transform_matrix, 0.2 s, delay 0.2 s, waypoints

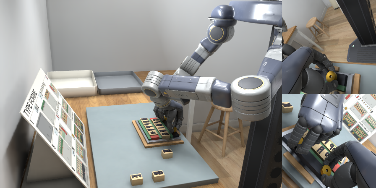R 397 -49 63, 7 3 -100, 96 27 7, 17, tips 14 31 124, 24 63 125, 7 63 125, -10 42 57, -22 42 52. L 398 52 61, -4 -2 -100, 80 60 -4, 17, tips 17 -30 124, 24 -62 125, 6 -62 126, -10 -42 56, -22 -41 51. Base. Camera 756 858 518, -25 -90 -35, -97 26 3
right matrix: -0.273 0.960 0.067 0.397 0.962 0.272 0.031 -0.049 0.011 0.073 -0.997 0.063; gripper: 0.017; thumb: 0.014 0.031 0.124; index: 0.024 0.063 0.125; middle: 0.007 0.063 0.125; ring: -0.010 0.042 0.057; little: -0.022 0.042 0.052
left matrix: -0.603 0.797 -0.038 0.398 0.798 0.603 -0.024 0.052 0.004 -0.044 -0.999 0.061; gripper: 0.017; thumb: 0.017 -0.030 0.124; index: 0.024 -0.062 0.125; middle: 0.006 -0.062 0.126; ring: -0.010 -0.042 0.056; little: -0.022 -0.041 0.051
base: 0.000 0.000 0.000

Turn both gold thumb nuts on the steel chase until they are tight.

right matrix: 0.002 0.997 0.071 0.397 1.000 -0.002 -0.001 -0.049 0.000 0.071 -0.997 0.063; gripper: 0.002; thumb: 0.018 0.050 0.117; index: 0.022 0.055 0.123; middle: 0.006 0.054 0.122; ring: -0.010 0.043 0.056; little: -0.022 0.042 0.051
left matrix: -0.335 0.942 -0.028 0.398 0.942 0.335 -0.005 0.052 0.004 -0.028 -1.000 0.063; gripper: 0.002; thumb: 0.014 -0.047 0.119; index: 0.023 -0.056 0.123; middle: 0.006 -0.054 0.122; ring: -0.011 -0.042 0.056; little: -0.021 -0.041 0.051
base: 0.001 0.000 0.000
